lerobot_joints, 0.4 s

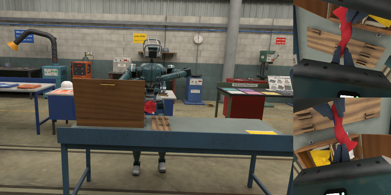R joints 62 27 -64 107 58 -96 -23, 467 -60 208, 24 13 -96, 97 0 24, 3. L joints 97 25 -105 104 79 -67 -8, 470 29 214, 26 -14 -96, -97 0 -26, 12. Torso joints 484. Base. Camera 2494 -46 663, -98 0 -20, -1 100 3
{"right_j1.pos": 61.8, "right_j2.pos": 26.8, "right_j3.pos": -64.0, "right_j4.pos": 106.9, "right_j5.pos": 58.0, "right_j6.pos": -96.0, "right_j7.pos": -22.5, "right_grip.pos": 3, "left_j1.pos": 97.1, "left_j2.pos": 24.6, "left_j3.pos": -105.0, "left_j4.pos": 104.2, "left_j5.pos": 79.3, "left_j6.pos": -66.5, "left_j7.pos": -8.4, "left_grip.pos": 11, "t1.pos": 484.2, "forward.pos": 0.0, "left.pos": 0.0, "turn_left.pos": 0.0}

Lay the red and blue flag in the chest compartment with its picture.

{"right_j1.pos": 61.8, "right_j2.pos": 26.7, "right_j3.pos": -64.1, "right_j4.pos": 106.9, "right_j5.pos": 57.9, "right_j6.pos": -96.0, "right_j7.pos": -22.5, "right_grip.pos": 4, "left_j1.pos": 97.1, "left_j2.pos": 24.7, "left_j3.pos": -104.9, "left_j4.pos": 104.2, "left_j5.pos": 79.3, "left_j6.pos": -66.5, "left_j7.pos": -8.4, "left_grip.pos": 8, "t1.pos": 484.2, "forward.pos": 0.0, "left.pos": -67.1, "turn_left.pos": -0.1}
